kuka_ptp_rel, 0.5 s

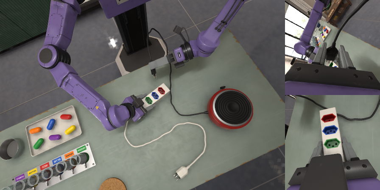R joints 70 43 106 72 92 94 70, 566 -156 831, -17 69 -71, 97 23 0, 52. L joints 95 35 72 99 8 -43 33, 461 -78 940, -18 -95 -27, -41 32 -86, 34. Torso joints 654. Camera 729 -184 1519, -28 2 -96, 41 91 -10

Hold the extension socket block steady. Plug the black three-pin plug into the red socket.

R: GRIP(41.8)
L: PTP_REL {A1 -4.94, A2 -0.35, A3 0.71, A4 -1.72, A5 17.28, A6 15.19, A7 16.54}
L: GRIP(0.0)
